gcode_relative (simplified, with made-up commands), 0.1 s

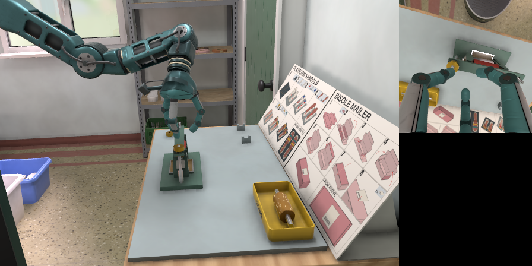R 594 -92 1075, -1 -1 -100, 25 97 -1, 49, tips 0 -33 153, 28 16 152, -29 16 152. Base. Camera 656 -984 1413, -1 93 -37, 100 0 -4

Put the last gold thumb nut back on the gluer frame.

G91 G1 X2.3 Y20.0 Z1.1 A-0.1 B0.2 C4.1 S48.9
